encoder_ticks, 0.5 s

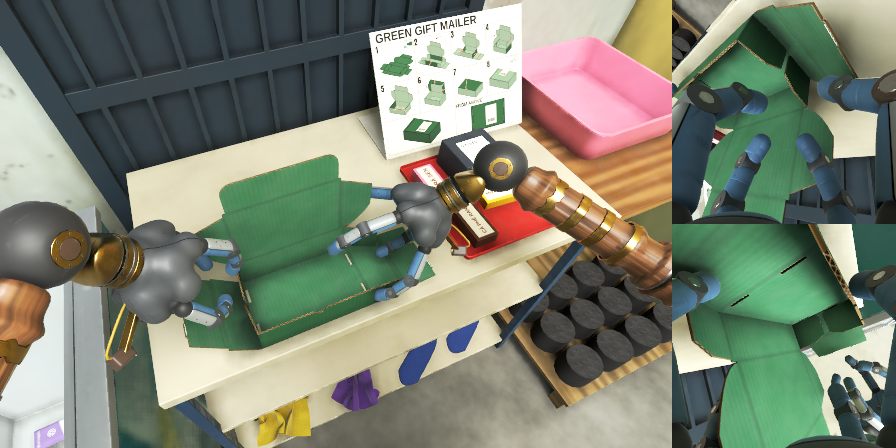R joints 63 36 -79 100 73 -68 -68, 705 -117 904, 28 72 -63, -11 68 73, 161, tips 0 -90 179, 90 0 179, 0 91 179, -90 0 179. L joints 51 63 -82 100 75 -76 -48, 736 151 982, 18 -43 -88, 6 90 -43, 71, tips 0 57 178, 35 0 179, 0 -34 179, -33 0 179. Torso joints 394. Base. Camera 362 152 1530, 53 -32 -78, -53 -85 0
2765,2460,1148,3181,2878,1279,1276,161,0,-90,179,90,0,179,0,91,179,-90,0,179,2632,2761,1114,3181,2902,1187,1506,71,0,57,178,35,0,179,0,-34,179,-33,0,179,394,0,0,2048

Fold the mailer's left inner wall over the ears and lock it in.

2764,2457,1149,3169,2887,1280,1266,181,0,-110,174,89,0,179,0,91,179,-90,0,179,2607,2781,1136,3073,2947,1100,1678,44,0,43,175,11,0,170,0,-10,169,-8,0,169,393,0,0,2048
